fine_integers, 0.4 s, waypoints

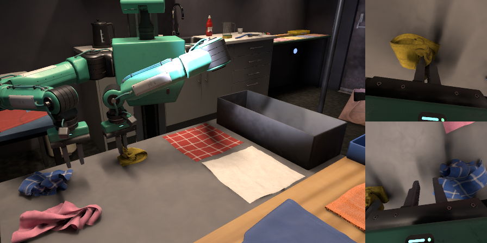R 570 -308 84, -1 2 -100, 27 -96 -2, 28. L 466 -160 48, -1 4 -100, 35 -94 -4, 6. Base. Camera 1364 -139 534, -90 20 -40, 23 97 -2
57044,-30850,8376,-30968,-4233,50,2822,46551,-16041,4800,-30502,-5489,114,616,0,0,0

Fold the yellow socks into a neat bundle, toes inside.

57029,-30831,8395,-30968,-4235,50,2822,46723,-16507,3772,-30117,-5453,337,623,1,3,2
